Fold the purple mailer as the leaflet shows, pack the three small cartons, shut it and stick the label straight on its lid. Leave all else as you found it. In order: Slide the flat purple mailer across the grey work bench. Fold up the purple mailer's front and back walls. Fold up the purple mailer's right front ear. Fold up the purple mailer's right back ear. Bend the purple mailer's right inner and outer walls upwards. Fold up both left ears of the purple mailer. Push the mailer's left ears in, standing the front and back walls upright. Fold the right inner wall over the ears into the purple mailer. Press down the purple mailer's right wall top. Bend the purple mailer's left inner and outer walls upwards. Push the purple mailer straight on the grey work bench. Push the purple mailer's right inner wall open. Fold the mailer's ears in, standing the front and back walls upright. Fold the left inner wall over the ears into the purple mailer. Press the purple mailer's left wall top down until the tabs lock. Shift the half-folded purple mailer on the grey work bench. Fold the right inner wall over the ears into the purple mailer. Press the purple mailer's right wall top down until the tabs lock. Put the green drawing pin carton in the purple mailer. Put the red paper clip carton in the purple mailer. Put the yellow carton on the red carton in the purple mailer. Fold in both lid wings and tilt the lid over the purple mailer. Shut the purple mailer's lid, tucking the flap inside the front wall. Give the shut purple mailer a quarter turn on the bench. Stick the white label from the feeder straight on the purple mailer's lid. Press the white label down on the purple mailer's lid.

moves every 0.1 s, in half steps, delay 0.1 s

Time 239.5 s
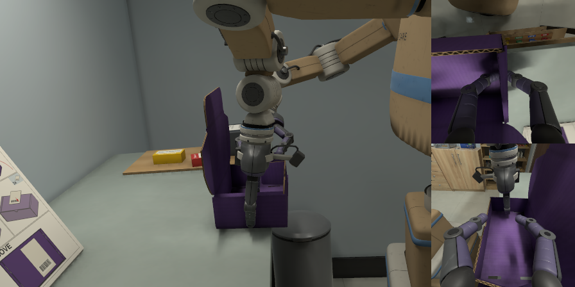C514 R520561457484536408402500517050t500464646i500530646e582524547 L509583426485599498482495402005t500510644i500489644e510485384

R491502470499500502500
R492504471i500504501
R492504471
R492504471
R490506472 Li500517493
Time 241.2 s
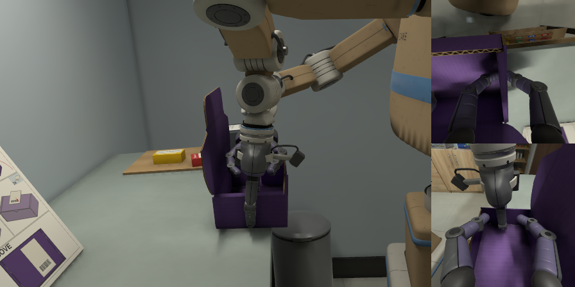C514 R513565440484535408402500517050t500467646i500533647e572529534 L509583426485599498482495402005t500510644i500489644e510485384

R489502455499502502500
R491502463
R494502472
R496506481
R499510487
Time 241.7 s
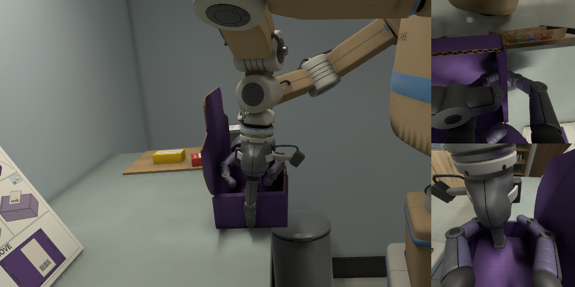C514 R510566430483534407402500518050t500467646i500533647e568531526 L509583426485599498482495402005t500510644i500489644e510485384

R502512494
R501512498
R503506499
hold
R503502499501500498500
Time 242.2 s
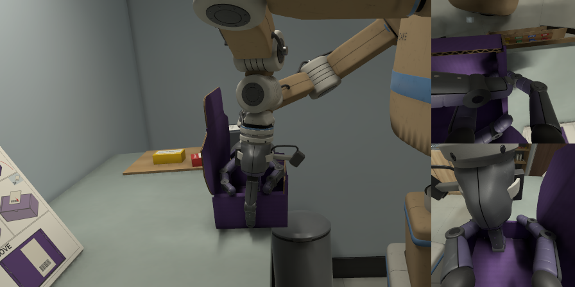C514 R510569428483533407402500518049t500467646i500533647e568532523 L509583426485599498482495402005t500510644i500489644e510485384

Rt500500501
hold
hold
R503508502 Lt500491496i500513495
R503514502t500499500 Lt500493497i500509497
R503516502 Lt500494498i500507498
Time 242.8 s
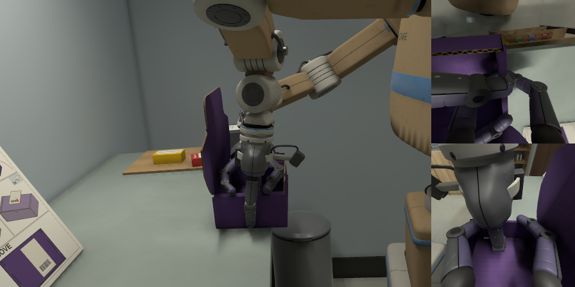C514 R510569428483533407402500518049t500467646i500533647e568532523 L509583426485599498482495402004t500510644i500489645e510485384

R503518502 Lt500496498i500505498
R505520503i500501500 Lt500497499i500504499
R504522505 Li500503499
hold
Lt500495499
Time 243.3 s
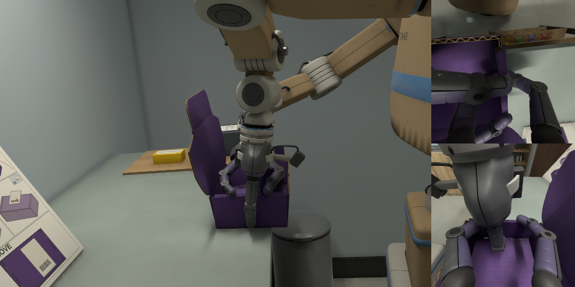C514 R510569428483532407402500517049t500466646i500532646e568532523 L509584426485599498482495402006t500510644i500488645e510485384

Ri500502500 Lt500496499
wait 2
Lt500498499i500502499
L502496501503500499500t500499500i500501500
L502494501t500502500i500498500
L502492501503500499500t500504500i500496500
Ri500503501 L501492498503500499500t500507500i500493500
